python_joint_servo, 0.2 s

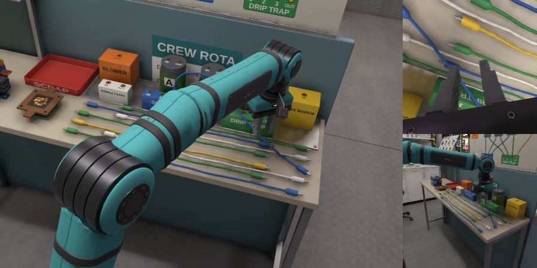R joints 11 18 80 2 81 -60, 832 -140 110, 2 3 -100, -76 65 0, 26. Camera -41 -331 860, 69 29 -67, 45 -89 7
arm.servo_j([0.188, 0.315, 1.399, 0.030, 1.408, -1.054])
arm.gripper.move(0.026)

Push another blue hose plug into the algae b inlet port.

arm.servo_j([0.228, 0.365, 1.366, -0.099, 1.424, -1.354])
